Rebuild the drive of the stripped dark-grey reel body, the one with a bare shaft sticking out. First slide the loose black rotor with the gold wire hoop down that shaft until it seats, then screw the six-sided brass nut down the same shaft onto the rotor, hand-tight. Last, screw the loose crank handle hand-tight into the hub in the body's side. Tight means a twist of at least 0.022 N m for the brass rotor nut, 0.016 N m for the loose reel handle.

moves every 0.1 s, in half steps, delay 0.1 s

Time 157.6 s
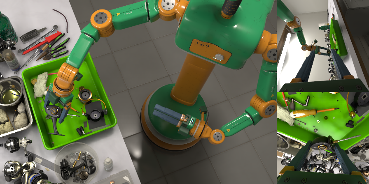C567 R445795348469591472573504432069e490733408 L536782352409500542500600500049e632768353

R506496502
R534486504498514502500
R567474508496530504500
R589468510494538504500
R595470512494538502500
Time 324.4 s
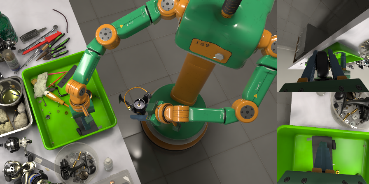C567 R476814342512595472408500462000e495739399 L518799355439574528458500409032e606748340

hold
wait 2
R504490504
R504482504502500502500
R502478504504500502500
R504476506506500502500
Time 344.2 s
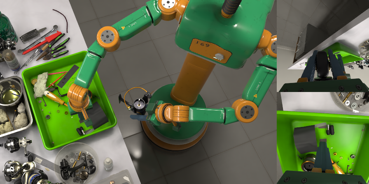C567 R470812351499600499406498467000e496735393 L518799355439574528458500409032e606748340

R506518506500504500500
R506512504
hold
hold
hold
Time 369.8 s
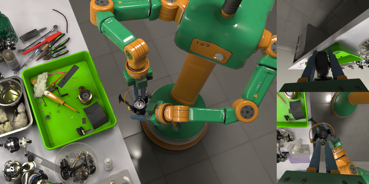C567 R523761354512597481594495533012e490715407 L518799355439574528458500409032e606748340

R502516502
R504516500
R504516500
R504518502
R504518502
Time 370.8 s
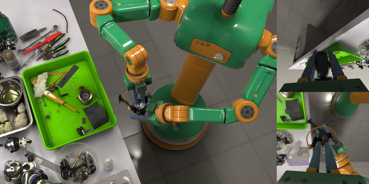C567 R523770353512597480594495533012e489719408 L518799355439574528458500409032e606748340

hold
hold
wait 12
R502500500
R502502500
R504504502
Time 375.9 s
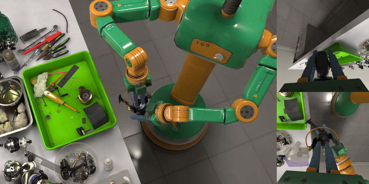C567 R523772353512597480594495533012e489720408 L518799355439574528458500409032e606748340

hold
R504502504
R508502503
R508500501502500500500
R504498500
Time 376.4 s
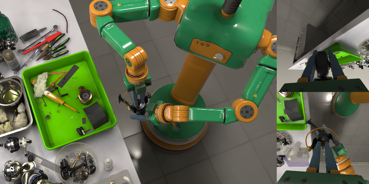C567 R523772354512597480594495533012e489720408 L518799355439574528458500409032e606748340

R502500500
hold
R502502502
hold
R504502500
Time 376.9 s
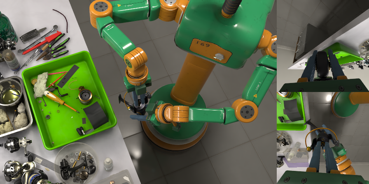C567 R523772354512597481594494533012e489720407 L518799355439574529458500409032e606748340

R504502500
R504502500
R504502500
R502502502
R502502502
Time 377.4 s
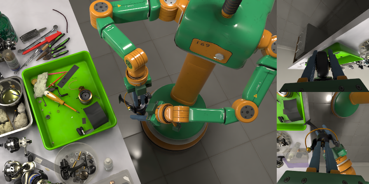C567 R523773353512597481594495533012e489720407 L518799355439574529458500409032e606748340

R504502500
R504502500
R504502502
R502502502
R502502502
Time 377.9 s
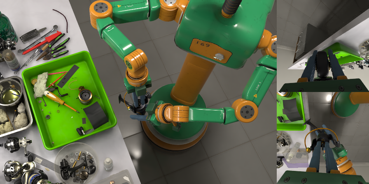C567 R523774353512597481594494533012e489720407 L518799355439574528458500409032e606748340

R504502502
R504502500
R504502500
R502502500
R502502502
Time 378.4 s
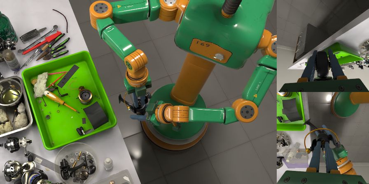C567 R523775353512597481594494533012e489721407 L518799355439574529458500409032e606748340

R502504502
hold
R504502500
hold
hold
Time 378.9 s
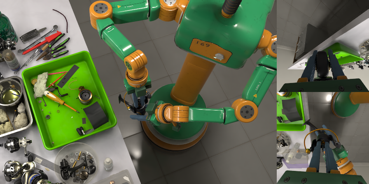C567 R523775353512597481594494533012e489721407 L518799355439574529458500409032e606748340

R502500502
hold
hold
hold
hold
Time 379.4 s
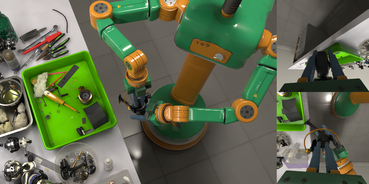C567 R523775353512597481594494533012e489721407 L518799355439574529458500409032e606748340

hold
hold
hold
hold
hold
hold
hold
hold
hold
hold
hold
hold
hold
hold
hold
hold
hold
hold
hold
hold
hold
hold
hold
hold
hold
hold
hold
hold
hold
hold
hold
hold
hold
hold
hold
hold
hold
hold
hold
hold
hold
hold
hold
hold
hold
hold
hold
L502498502
hold
hold
L504498502
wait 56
R502496502
R502494502500500500510
R502494502500500500504
hold
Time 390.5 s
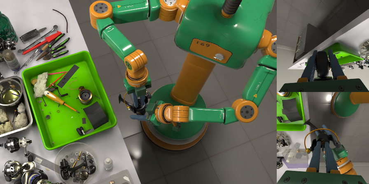C567 R523775353512597481594494533017e489721407 L518799355439574529458500409032e606748340

hold
hold
R504500502510500503500
R502500504518500507500
R502500504523498509500
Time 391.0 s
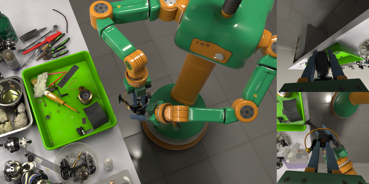C567 R523774353512598484594494533016e489721406 L518799356439574528458500409032e606748340

R502498506523498509500
hold
R502500504504500504500
hold
R502498502500500500493
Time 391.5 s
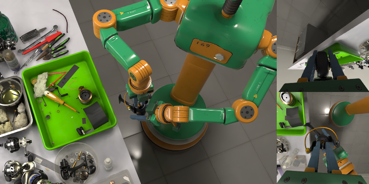C567 R523775354507600498594494533016e492719398 L518799355439574528458500409032e606748340

hold
hold
hold
R504500502
hold
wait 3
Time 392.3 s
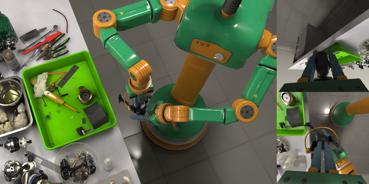C567 R523774354507600498594494533007e492719397 L518799355439574528458500409032e606748340

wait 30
R502500502
R502502502
R502504502
R504506502
R504508502
R504508500
R502510500
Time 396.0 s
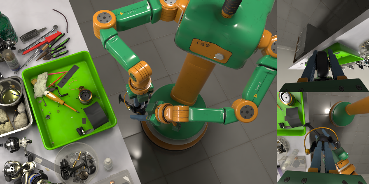C567 R523776354507600498594494533007e492720398 L518799355439574528458500409032e606748340

R502510502
R502508502
R504506502
R504498502 L504498502
hold
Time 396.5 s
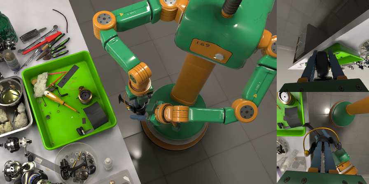C567 R523778354507600498594494533007e492721398 L518800355439574529458500409032e606748340

hold
R502500502 L502498502
hold
hold
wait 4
R504500502502528500500
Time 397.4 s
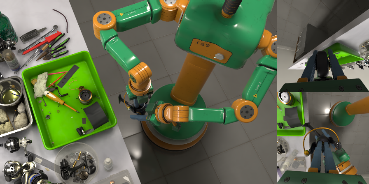C567 R523778354507600498594494533007e492721398 L518799355439574528458500409032e606748340

R504502502504572500500
R502502502504602500500
R502502502506610498500
R502502502506612498500
R504502502506612498500
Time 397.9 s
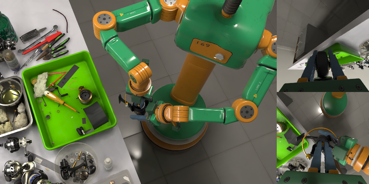C567 R523778354507600499592493460007e492721398 L518800355439574528458500409032e606748340

R504502502506612498500
R504502502506612498500
R504502502506612500500
R504502502506610500500
R504502502504610498500
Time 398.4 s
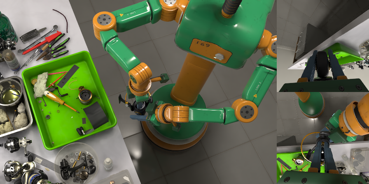C567 R523778354506600499514498401008e492721397 L518800355439574529458500409032e606748340

R502502502504612498500
R502502502506612498500
R502502500506612498500
R504502500506612498500
R504502502506612500500
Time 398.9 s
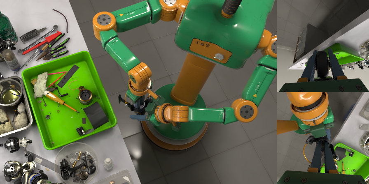C567 R523778354507600498423504437007e492722397 L518800356439574528458500409032e606748340

R502502502506610500500
R502502502506610500500
R502502502506612498500
R504502502504612498500
R504502502506612500500
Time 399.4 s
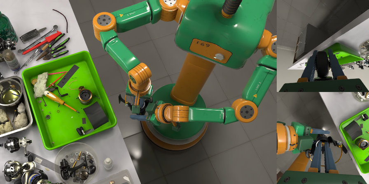C567 R523778354507600499406507533008e492722397 L518800355439574528458500409032e606748340

R504502502506612500500
R504502502506612498500
R504502502506610498500
R504502502506610498500
R504504502506612500500
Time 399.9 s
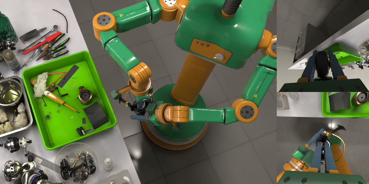C567 R523778354507600498478503598008e492723398 L518800355439574529458500409032e606748340

R504502502506612500500
R504502502506610498500
R504502502504582498500
R504502502502540498500
hold
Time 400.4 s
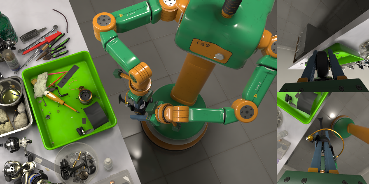C567 R523778354506600498561498579007e492723398 L518800355439574529458500409032e606748340

hold
hold
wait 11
R502496502
R502492502500492500500
R502494502498452502500
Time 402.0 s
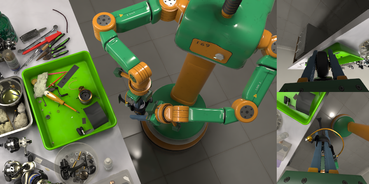C567 R523778354507600498562497578007e492723398 L518799355439574528458500409032e606748340

R504496502496410502500
R504498500494390502500
R504500500494388502500
R502500502494386502500
R502500502494386502500
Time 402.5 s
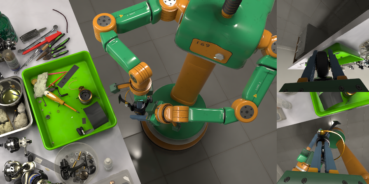C567 R523777354506600499483502598007e492723397 L518800355439574529458501409032e606748340

R502498502494386502500e498496502
R502498502492386501500
R502500500494386500500
R502500502494386502500
R504500502492386503500
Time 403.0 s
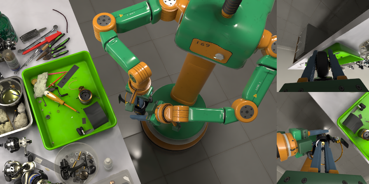C567 R523777354507600499406507534007e492723397 L518800355439574528458500409032e606748340

R504500502492386503500
R504498500494386502500
R502498500494386502500
R502500502494388502500
R502500502494388502500
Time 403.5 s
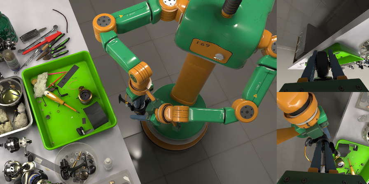C567 R523777354506600498430503429007e492724397 L518800355439574528458500409032e606748340

R502500502494386502500
R504500502494386502500e502494496
R504498502494386502500
R502498502494386502500
R502500502494386502500
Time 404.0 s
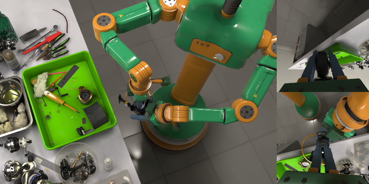C567 R523777354507600498526496404007e492723398 L518799355439574529458500409032e606748340

R502500502496386502500
R502498502496386502500
R504498500494386502500
R504500502492386503500
R504500502494386502500
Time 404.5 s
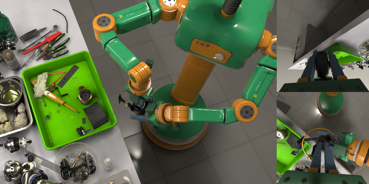C567 R523777354507600498593493464007e492724397 L518800355439574529458500409032e606748340

R502500502494386502500
R502500500494394502500
R502504500496432502500
R504508502498474502500
R504506502
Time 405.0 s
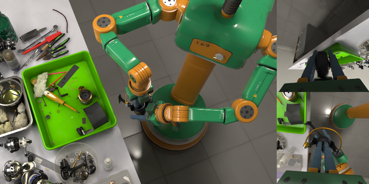C567 R523778354507600499590495544007e492725397 L518800355439574528458500409032e606748340

hold
hold
hold
R502502502500508500500
R504502502502546498500
R504502502506590498500
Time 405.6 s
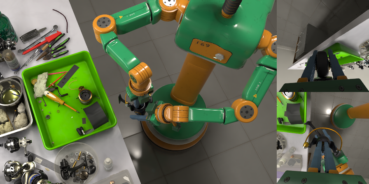C567 R523778354506600498592495540007e492725397 L518800355439574528458500409032e606748340

R504502502506612498500
R504502502506616498500
R504502502506616498500
R504504502506616498500
R504502502506616498500
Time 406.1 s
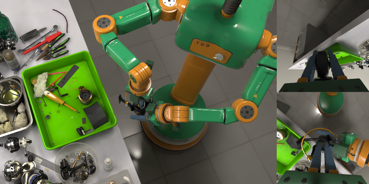C567 R523778354506600498583494445007e492726397 L518800355439574528458500409032e606748340

R504502504506616498500
R504502502506616498500
R502502502508616497500
R502502502506616498500
R504502502506618498500
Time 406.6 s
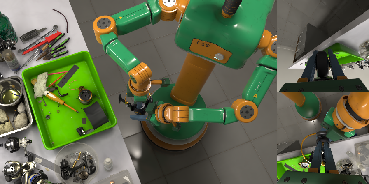C567 R523778354506600498485499401007e493726397 L518800355439574529458501409032e606748340

R504502502506618498500
R504502502506616498500
R504502502506616498500
R504504502506616498500
R502502502506616500500
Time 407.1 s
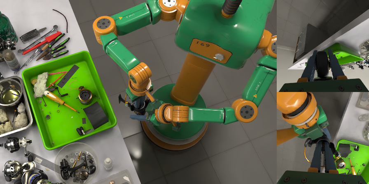C567 R523778354507600498411505454008e493727397 L518800355439574528458500409032e606748340

R502502502506616500500
R504502502506616498500
R504502502506616498500
R504502502506616498500
R504502502508616499500
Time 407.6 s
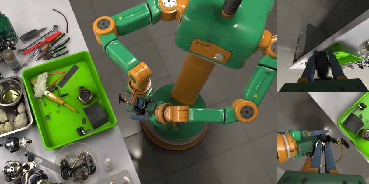C567 R523778354507600498416507554008e493727397 L518800355439574528458500409032e606748340

R504502504508616497500
R504502504506616498500
R504502502506616500500
R504502502508616499500
R504504502508616497500
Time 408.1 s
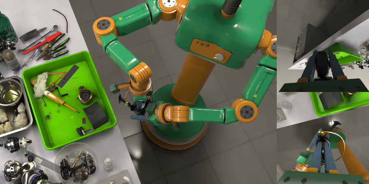C567 R523778354506600498504502600008e493728397 L518800356439574529458500409032e606748340

R504502502506610498500
R504502502504570500500
R502502502502528500500
hold
hold
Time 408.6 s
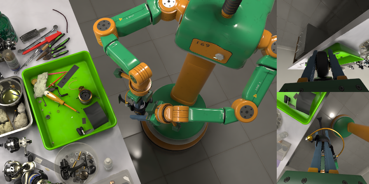C567 R523778354506600498561497579007e493729397 L518800356439574529458500409032e606748340

hold
R504502502
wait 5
R502498504
R500494504500492500500
R500494504498452500500
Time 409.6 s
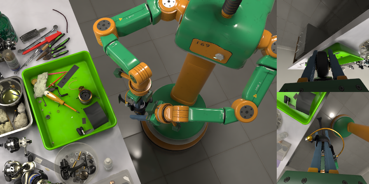C567 R523778354506600498561497579007e493729397 L518799356439574528458500409032e606748340

R502496502494406502500
R504498502494384502500
R504498502494378502500
R504500502494378502500
R502500502492376503500
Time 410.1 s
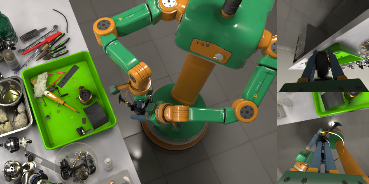C567 R523777354506600499476503597007e493728397 L518799355439574528458500409032e606748340

R502500502492376503500
R502498502492378503500
R504498502494378502500
R502498502494378502500
R502500502494378500500
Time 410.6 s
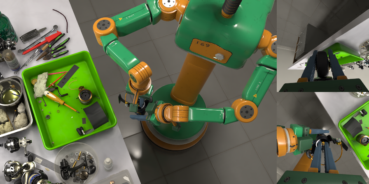C567 R523777354506600499401506510007e493728397 L518799355439574528458500409032e606748340

R502500502494378500500
R502500502492378503500
R504498502492378503500
R504498502494376502500e500492498
R504500500494378502500
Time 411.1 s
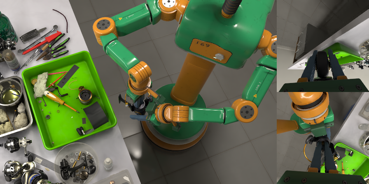C567 R523777354506600498439503421007e493728397 L518799355439574528458500409032e606748340

R502500502494378502500
R502500502494378502500
R502498502494378502500
R504498502494378500500
R504498502494378500500
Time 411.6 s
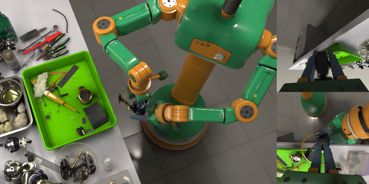C567 R523777354506600498544496410007e493728397 L518799355439574528458500409032e606748340

R502500502494376502500
R502500502492376503500
R502500502492378503500
R502500502494378502500
R502500502494386504500
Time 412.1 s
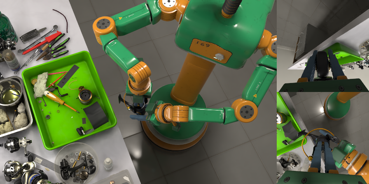C567 R523777354507600498600493501007e493728397 L518800355439574528458500409032e606748340

R504504502496428502500
R504508502498472502500
hold
hold
hold
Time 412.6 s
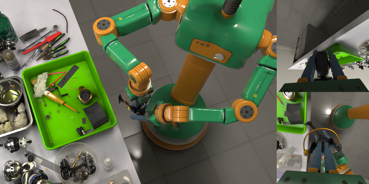C567 R523778354506600499590495544007e493728397 L518800355439574528458500409032e606748340

hold
R504502502500506500500
R504502502502544498500
R504502502504586498500
R502502502506610498500
R502502502506616498500
